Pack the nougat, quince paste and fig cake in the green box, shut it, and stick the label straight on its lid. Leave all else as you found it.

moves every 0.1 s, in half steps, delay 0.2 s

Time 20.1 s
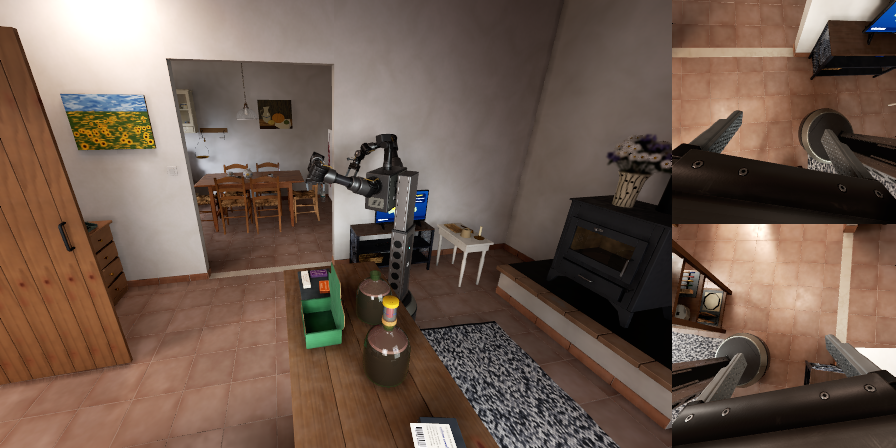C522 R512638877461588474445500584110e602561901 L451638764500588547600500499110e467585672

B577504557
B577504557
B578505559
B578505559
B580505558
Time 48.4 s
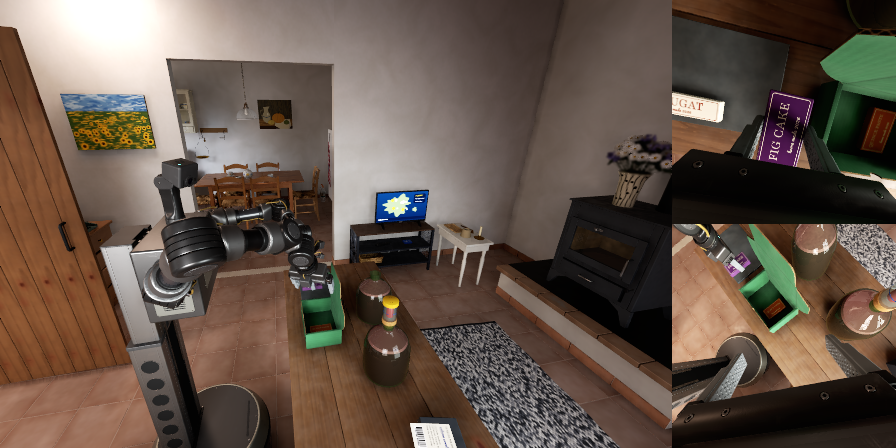C522 R483638447511588545597500476110e432560368 L473706540521598504520500402055e431619587

L527506402
L520504427
L512502452501500498500
L506500479
hold
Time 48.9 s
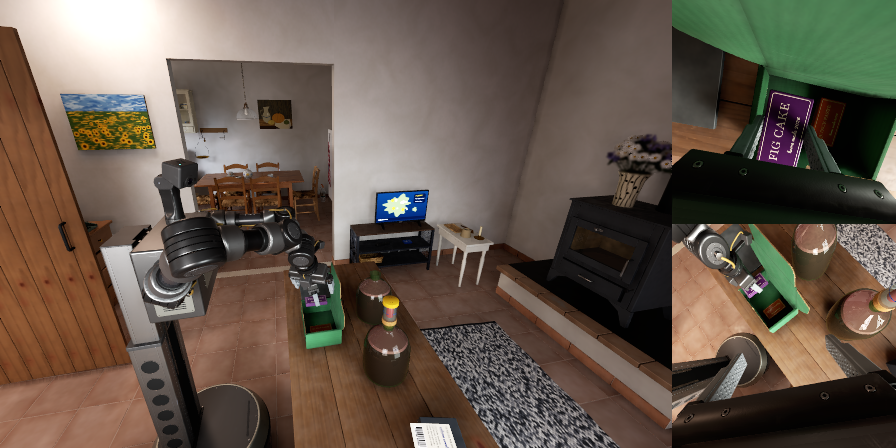C522 R483638447511588546597500476110e432561368 L479707518520598504520500402055e438621566

L500498500
hold
L500502500
L502514501
L501532502
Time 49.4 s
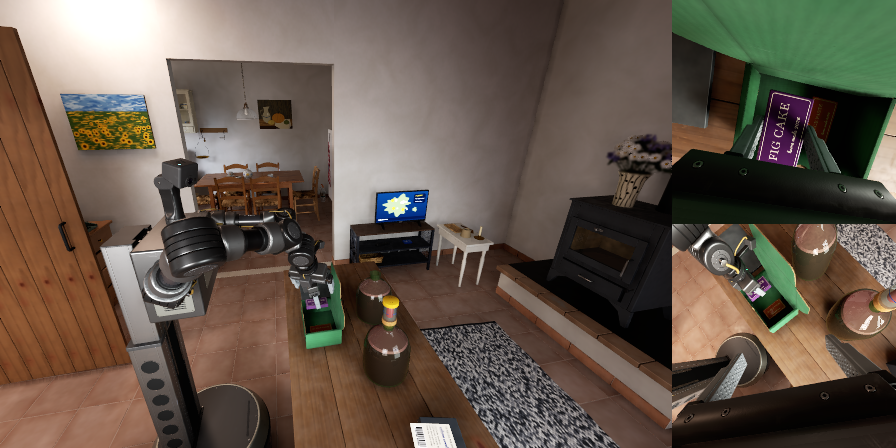C522 R483638447511588545597500476110e432561368 L479707517521598504520500402055e439622565

L501552502
L499566502e498542493
L500566500e500536487
L500556500e499532489
L498542499
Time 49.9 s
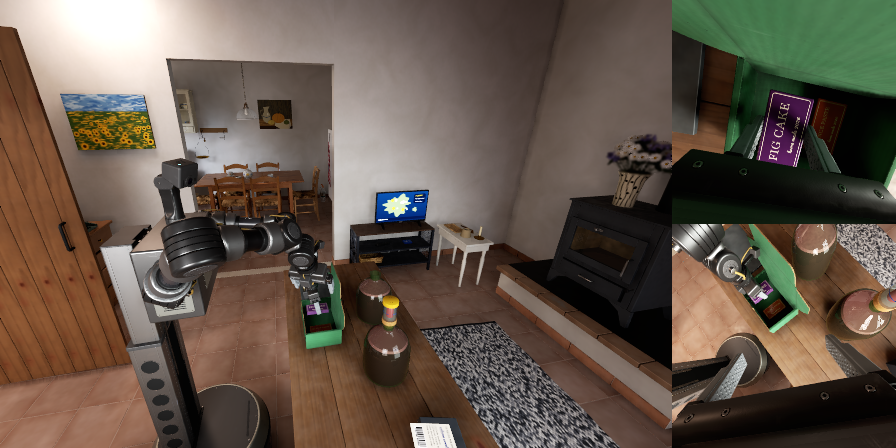C522 R483638447511588545597500476110e432561368 L479719517521598504520500402055e438630563

L498528499
L498522499
L499520502500500500512
L500512500
L500504500
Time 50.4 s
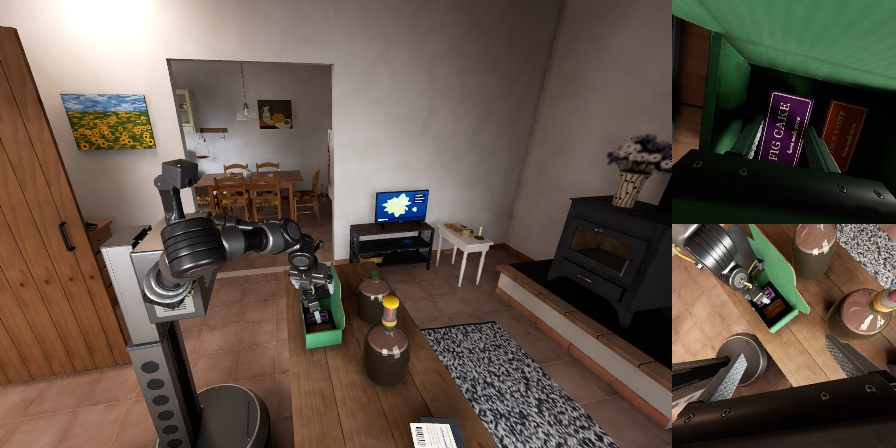C522 R483638447511588545597500476110e432561368 L479729517521598504520500402057e438635562

hold
hold
hold
L500478500
L500454500500500500497
L499428502
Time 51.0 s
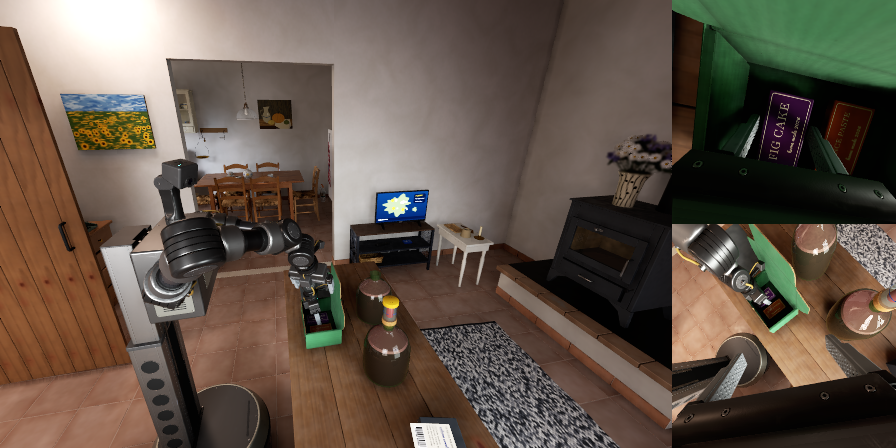C522 R483638447511588545597500476110e432561368 L479728517521598504520500402067e438635562

L497412510
L487410544e492436554
L476422580499504502500e481438586
L469450610501522504500
L463482616502540507500
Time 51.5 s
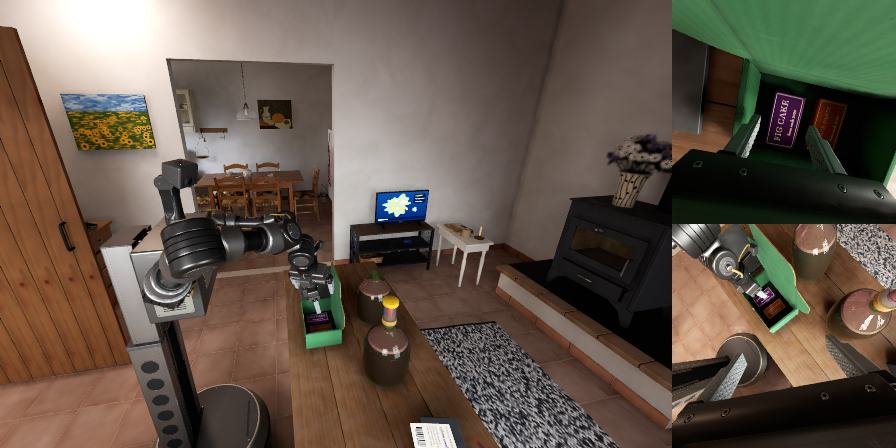C522 R483638446511588546597500476110e432560368 L477708525521598504519500402064e436621573

L466498613502556507500
L467506605502566509500
L470510593500570506500e444490590
L472512588501572504500
L475514582499572504500
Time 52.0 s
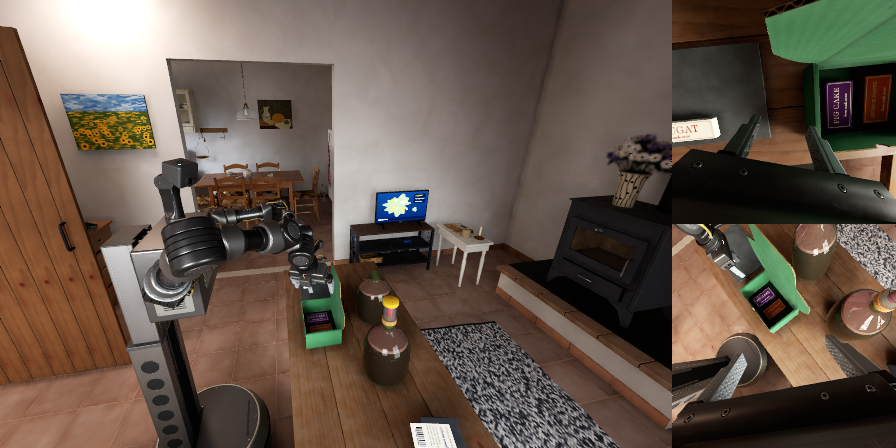C522 R483638447511588546597500476110e432560368 L468706553515599496470501404064e423618601

L476518580498572501500
L475518582498572499500
L475520584496570499500
L474520588496566499500
L473522590495560496500e455496539
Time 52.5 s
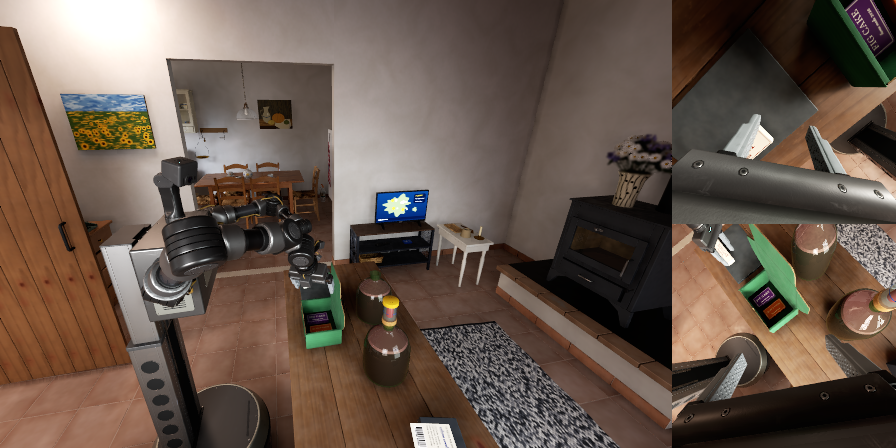C522 R483638447511588546597500476110e433560368 L463710572510599487423499436064e410617616

L473522592497552497500
L477518585497540497500
L482514568499524498500
L485512550499510498500
L492506527500504500500
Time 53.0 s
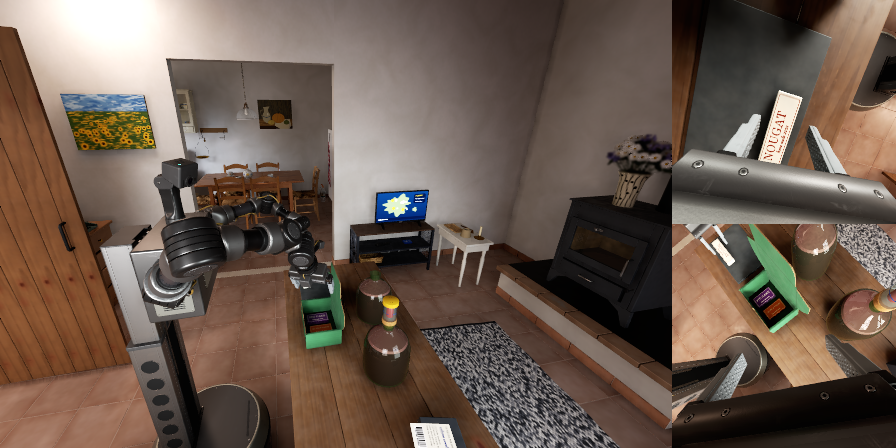C522 R482638447511588546597500476110e432560368 L456715595504598480403500476064e400618623

L497502510
hold
hold
L501516498
L501532496501498498500
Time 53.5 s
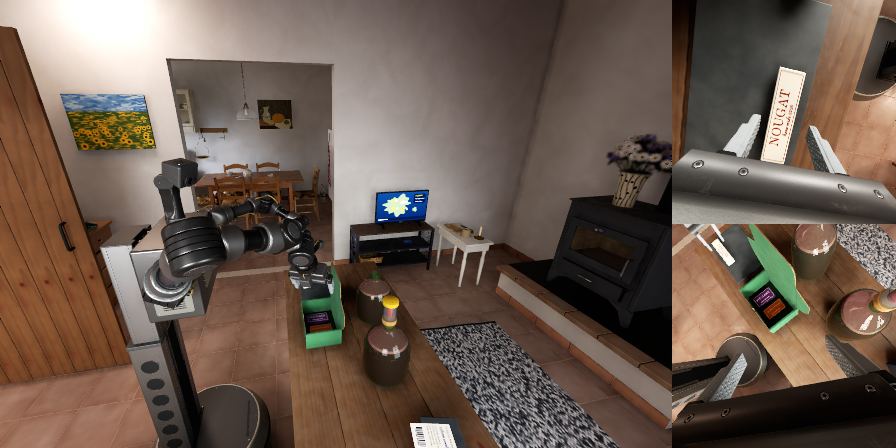C522 R483638447511588546597500476110e432560368 L455717599504598480402500479064e399618624

L501540496
L501538498
L502534499
L500530500
L500518500
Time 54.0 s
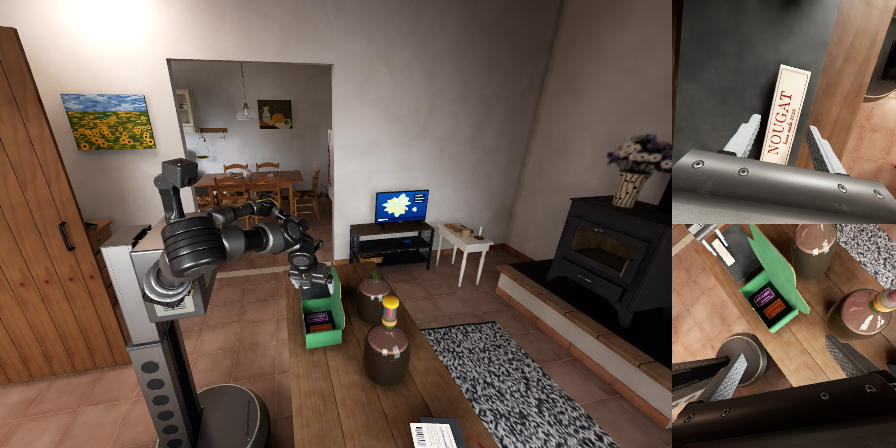C522 R483638447511588545597500476110e432560368 L455726599505598480402500478064e400624623

hold
hold
L500498500500500500476
hold
L500500500
hold
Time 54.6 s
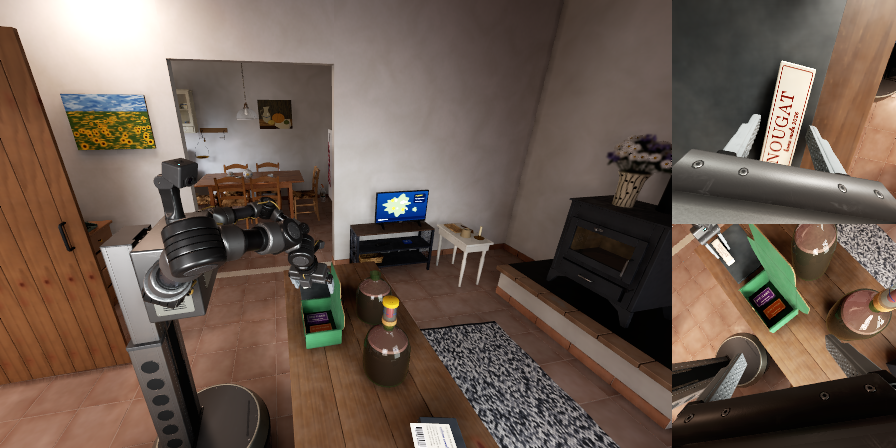C522 R482638447511588545597500476110e432560368 L455728599505598480402500479060e401625623

hold
hold
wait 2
L498480499
L500456494
L507426475e501450504
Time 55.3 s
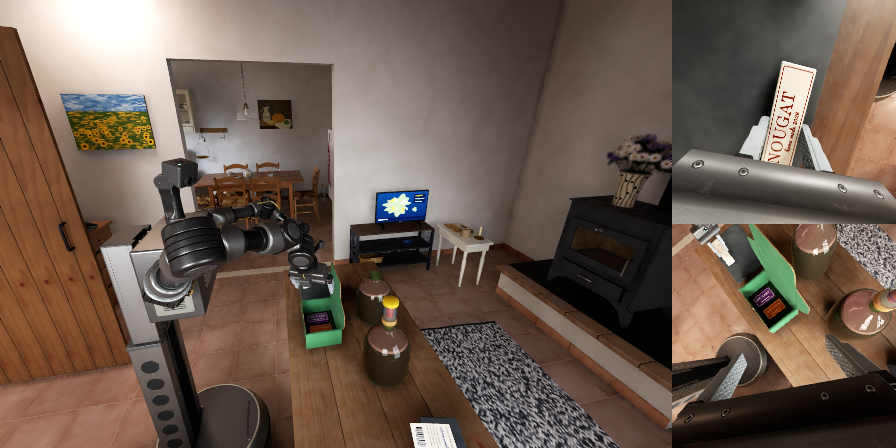C522 R483638447511588545597500476110e432560368 L455727599505598480402500479041e400625623

L513414450
L524424413
L531446384
L536466367
L537476363e573488432
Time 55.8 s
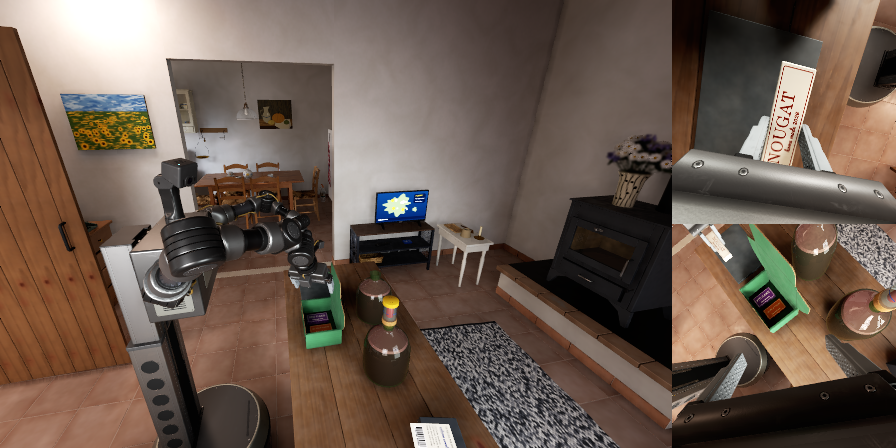C522 R482638447511588545597500476110e432560368 L459709583505598480402501478041e405615619

L537484361
L535486362
L534494360
L534498360500502500500e567508401
L530504363e561508393
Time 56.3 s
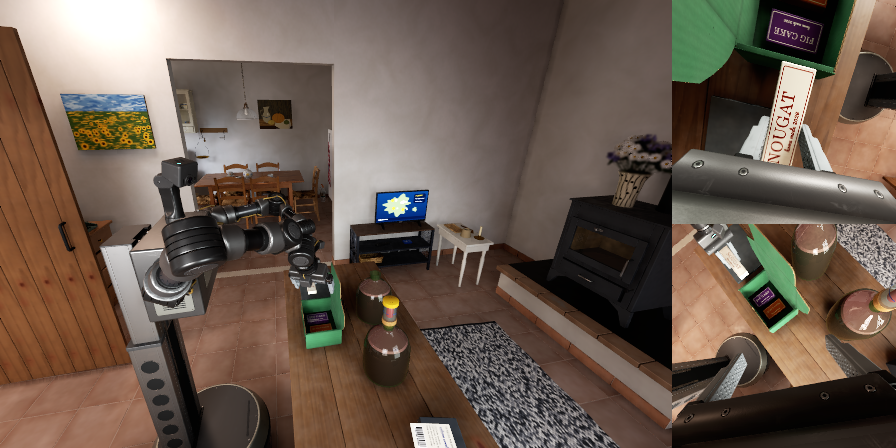C522 R482638447511588545597500476110e432560368 L470705543505598480402500479041e424614599

L530506363e556506389
L528504373
L526504387
L519502416
L512502445
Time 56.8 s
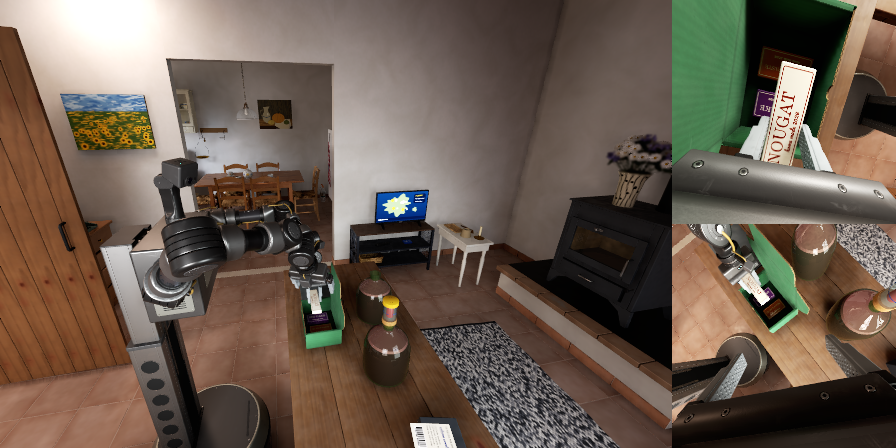C522 R483638447511588545597500476110e432560368 L477707511504598480402500479041e437617571

L506502475
L502500492
hold
hold
L498516501
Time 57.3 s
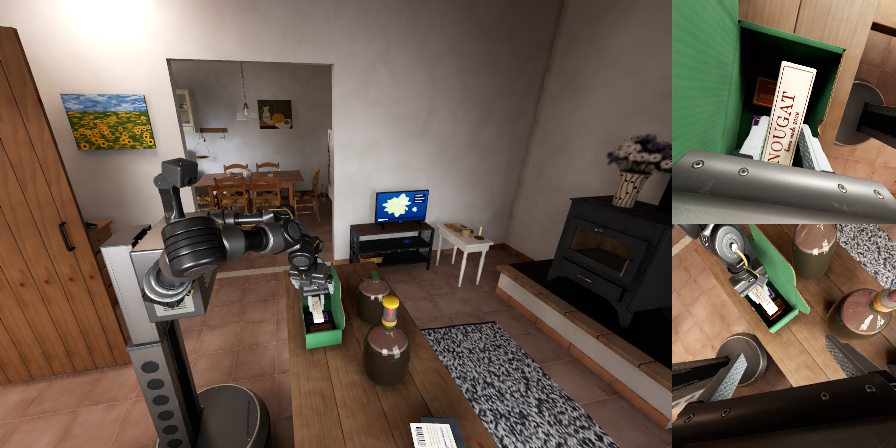C522 R483638447511588545597500476110e432560368 L478707506504598480402500479041e439618564

L495538503498500499500
L495558503
L499564504
L500554500
L500538500
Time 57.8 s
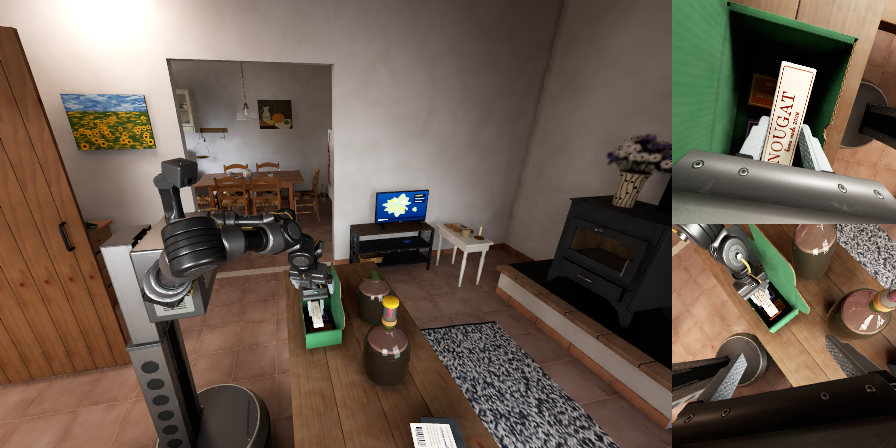C522 R483638447511588545597500476110e432560368 L478718506504598479402500479041e439625564

L500528500
L500522500500500500512
L500514500
hold
hold
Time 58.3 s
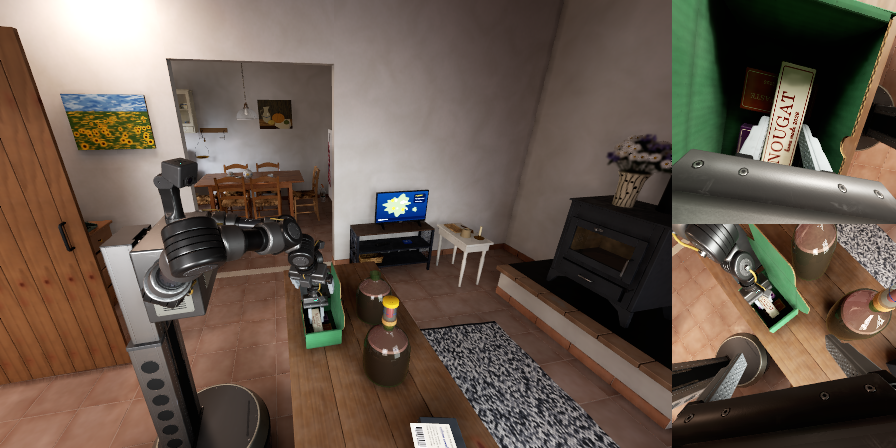C522 R483638447511588545597500476110e432560368 L478725506504598479402500479050e438631562

hold
hold
R500496500 L499496502e502490499
R500488500e498490499 L499488502e502482501
R500476500e500478500 L498476499e500472500
R500462500e500464500 L498464499e500464500
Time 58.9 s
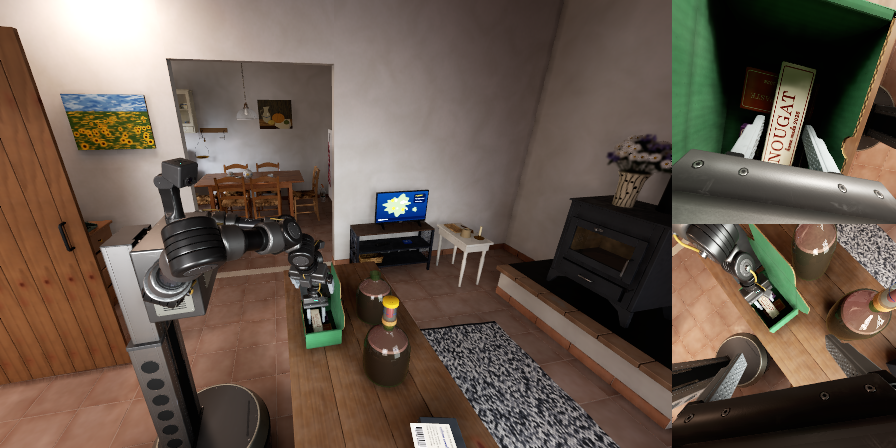C522 R483636447511588546597500476110e432560368 L478724506504598479402500479053e438629562

R498452501e498456499 L498452499e500454500
R498442501e496450501 L500444500e501448502
R500448500e498452501 L500448500e499452502
R500454500e500454500 L500454500e500456500
R500456500e500456500 L500456500e500456500
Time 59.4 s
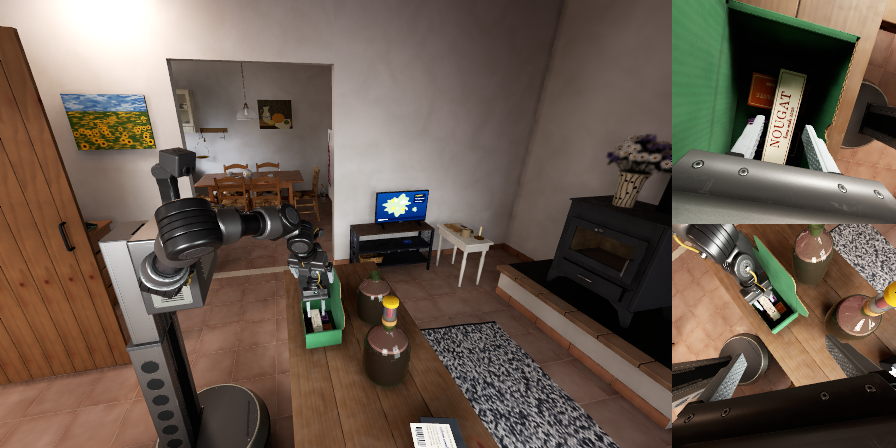C522 R482625447511588545597500476110e431548368 L478712506504598479402500479053e439617563

R500458500e500458500 L500458500e500456500
R500456500e500458500 L500456500e500456500
R498458501e500458500 L499456502e500458500
R499458502e500458500 L500458500e500458500
R500460500e500460500 L500462500e500460500
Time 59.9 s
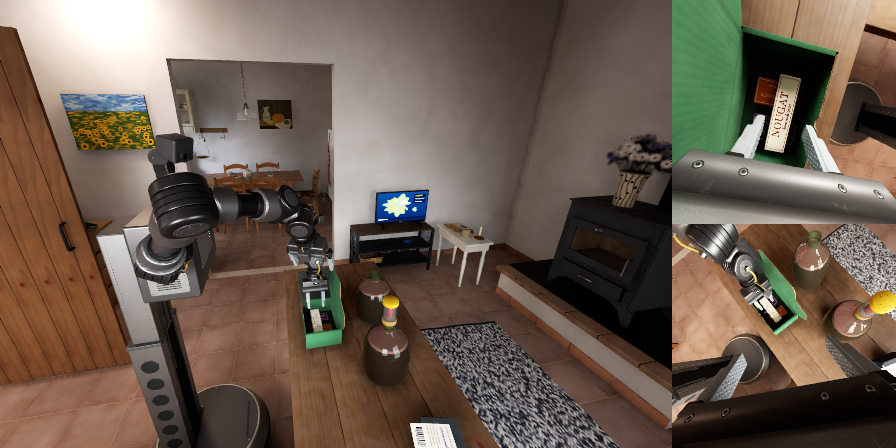C522 R482612447511588546597500476110e431537368 L478700506504598479402500479053e439606563

R500460500e500460500 L500462500e500460500
R500462500e500460500 L500460500e500460500
R500462500e502460501 L500460500e500462500
R500458500e500458500 L500458500e500460500
R500458500e500458500 L499460502e500458500
